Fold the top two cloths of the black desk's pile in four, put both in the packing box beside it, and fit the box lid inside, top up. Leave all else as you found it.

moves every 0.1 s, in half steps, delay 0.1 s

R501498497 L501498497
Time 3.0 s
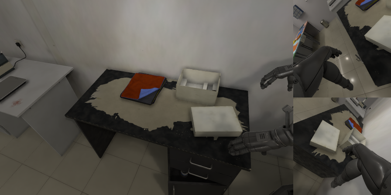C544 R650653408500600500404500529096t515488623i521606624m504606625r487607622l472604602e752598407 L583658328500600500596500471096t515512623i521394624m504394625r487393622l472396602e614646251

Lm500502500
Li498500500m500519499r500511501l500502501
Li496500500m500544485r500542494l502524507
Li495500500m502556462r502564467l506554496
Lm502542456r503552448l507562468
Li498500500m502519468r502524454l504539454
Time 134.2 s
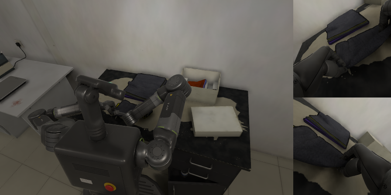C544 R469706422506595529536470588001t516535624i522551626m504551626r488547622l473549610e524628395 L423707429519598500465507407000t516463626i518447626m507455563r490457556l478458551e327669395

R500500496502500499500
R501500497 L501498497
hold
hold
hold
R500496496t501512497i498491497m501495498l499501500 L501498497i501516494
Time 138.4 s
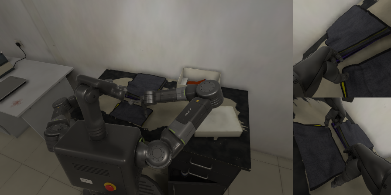C544 R475698426491600499477499597071t515488623i515604624m506544576r490540570l478538563e553622374 L438703461500600498464498407024t515480624i515426625m507456574r490460566l478461559e354669416

Rr500500498l500500498e518544499
Rr500500498e522568499
R501500497r500500498e522580499 L501498497501500502500
Rr500500498l500501500e516574496
Re511578496
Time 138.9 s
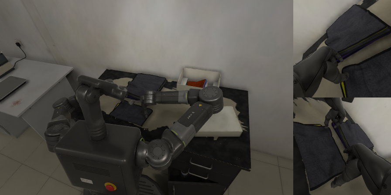C544 R475698427492600499477499597071t515488623i515604624m506543574r490540567l479538560e557633373 L438703461500600498464498407024t515480624i515426625m507456574r490460566l478461559e354669416

Re507578496
Re503580498
Re501578497
Re495578496
Re493564495
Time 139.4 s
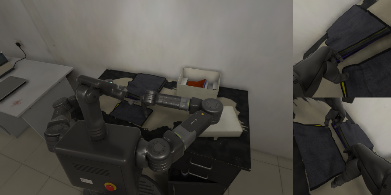C544 R475698426492600499477499597071t515488623i515604624m506543574r490540566l478539560e558651373 L438703461499600498464498407024t515480624i515426625m507456574r490460566l478461559e354669416

hold
L499500498
hold
hold
hold
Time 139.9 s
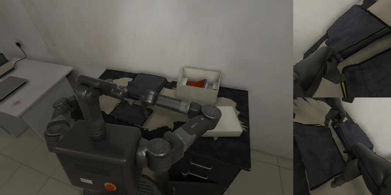C544 R475698426492600499477499597071t515488623i515604624m506543574r490540566l478539560e557659372 L438703461499600498464498407024t515480624i515426625m507456574r490460566l478461559e354669416

L501508502
L502518503
L503528505
L505528504
L503524501
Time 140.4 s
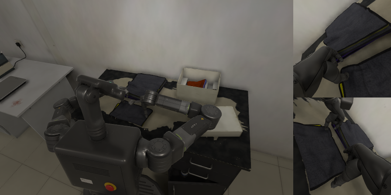C544 R475698426491600499477499597071t515488623i515604624m506543574r490540566l478539560e557659372 L438707462499600498464498407024t515480624i515426625m507456574r490460566l478461559e355671416

L502516499
hold
L499504498
hold
L499504498
hold
Rt500505501i500495501 Lt501495500i500504500
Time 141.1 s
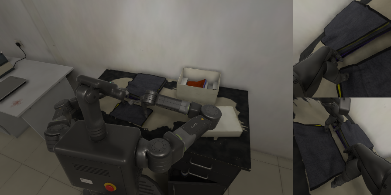C544 R475698426491600499477499597071t515488623i515604624m506543574r490540566l478539560e557659372 L438710462499600498464498407025t515481624i515426625m507456574r490460566l478461559e355672415

Rt500511501i500489501 L497504495
Rt500513501i500488501 L496504493500500500500t500495500
Rt500511500 L497504490t500495500i499504500
Rt500505500i500499499 L498504492498500501500t500495500
Rt500502500i499500500 L495504491i500504500
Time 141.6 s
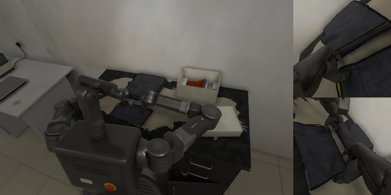C544 R475698426491600499477499597050t515502624i515591626m506543574r490540566l478539560e557659372 L438710461499600498463497407018t514477624i515431625m507456574r490460566l478461559e355672415

Rt500507500i500494500m500500499r500500499l500500499 L495504491t501496500i500504500
Rt500502500i500499500m500500501r500501500 L495504491t500496500i500504500
Rt500506500i500496500m500500499r500500499 L497504490498500501500t500496500i500504500
Rt500498500i500502500m500500501r500500501l501500500 L497504490t500497500i500504500
L497504490t500497500i500505500e496496500
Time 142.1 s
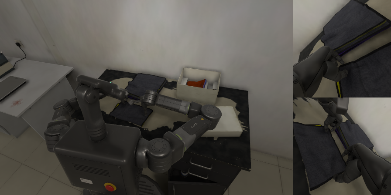C544 R475698426491600499477499597043t515507624i515588626m506543574r490540566l478539559e557659372 L438710459498600496463496407008t514470624i515437625m507456574r490460566l478461559e354672415

L495504491498500501500t501497500i501505500
Li501505500
L497502495t501498501i501505500
Li500505500
Lt500498501i500505500
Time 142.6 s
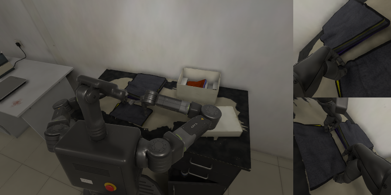C544 R475698426491600499477499597046t515505624i515589626m506543575r490540566l479539559e557659372 L437710458498600495463495407001t515465624i516443626m507456574r490460566l478461559e354671415

Lt500496500i500505499
Lt501495500i501506499
Lt501494500i501506499
Lt501499500
Lt501495499i501504499
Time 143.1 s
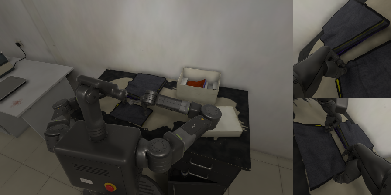C544 R475698426491600499477499597046t515505624i515589626m506543575r490540566l479539559e557659372 L437710458498600495463495407000t514464625i516447626m507456574r490460566l478461559e354671415

Lt501490497i501509497m500500499r500500499
Lt502485495i502513495m500500497r500500497l501500497
L498502497
L497496495t502486496i502512496m500500497r500500497
L496484493t502487496m500500497r500500497l501499497
L496470489i502511496m500500497
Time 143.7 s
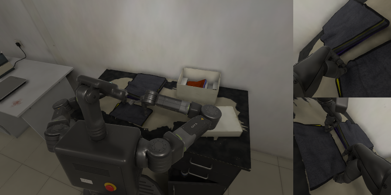C544 R475698426491600499477499597046t515505624i515589626m506543575r490540566l479539559e557659372 L437709458498600495463495407000t514463625i516448626m507456570r490460563l479461556e354671415

L495458482t502488496m500500497r500500497
L492452474m500500497r500500497l500500498
L489452465502496499500t501486496m500500497
L484458456503494498500m500500497r500499498l500499498
L481464451503492498500m500499498l500499499
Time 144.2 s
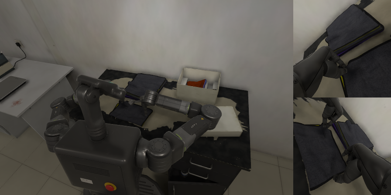C544 R475698426491600499476499597046t515505624i515589626m506543575r490540566l479539559e557659372 L435700452498600496465496407000t515465625i517449625m507456566r490460559l479460553e352668415

L479470447506490499500
L479482455506488499500r500499499l500499500
L478500469503490498500
L481520490500492500500r499498499e481504488
L482534505500494500500e484508488
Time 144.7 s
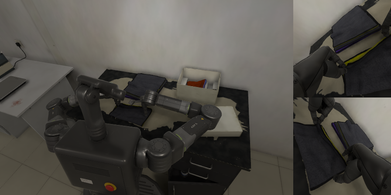C544 R475698426491600499477499597046t515505624i515589626m506543575r490540566l479539559e557659372 L430696443500600500472500404000t514465625i517449625m507455564r490459557l479459552e347667413

L487538517500496500500e490510490
L492538523
L497532527500498500500
L501528527
L502522524
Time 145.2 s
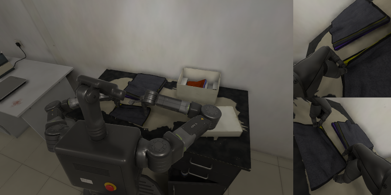C544 R475698426492600499477499597046t515505624i515589626m506543575r490540566l479539559e557659372 L428705448500600500475500403000t514465625i517449625m507455564r490458557l478459552e344670410

L503516517
L501510511
hold
hold
hold
hold
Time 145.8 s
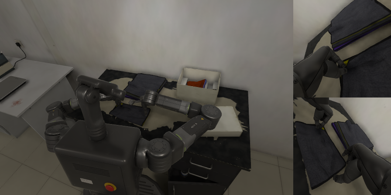C544 R475698426491600499477499597046t515505624i515589626m506543575r490540566l479539559e557659372 L428708451500600500475500403000t514465625i517450625m507455564r490457557l478459552e345671410

L500500500t501490497i501505498m500500501r500500501
L501498502t501506500i499488502m500501505r500501504l501502502
L501498506t500524500i498471502m500500506l500501503
L501496511t501530499i498462500m500500506r500502507l501502506
L502492512t500527498i499465496m499500506r500501505l500501505
L502484512t500513499i500482497m500501504r500501504l500501504
L502474508500502500500i500495499m500501503r500500502l500500502
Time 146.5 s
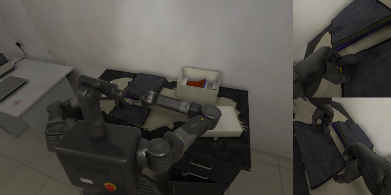C544 R475698426491600499477499597046t515505624i515589626m506543575r490540566l479539559e557659372 L429708454500600500475500403041t515492625i515415626m506456572r490460564l479461558e346671411

R500498500500498500500 L501464502501506502500i500501501
R499498505500494500500 L499462487504520502500
R497500511500490500500 L498468469505534504500
R496500516502486499500 L497480446506552503500
R493502520503484501500 L496488433507564505500e452480472
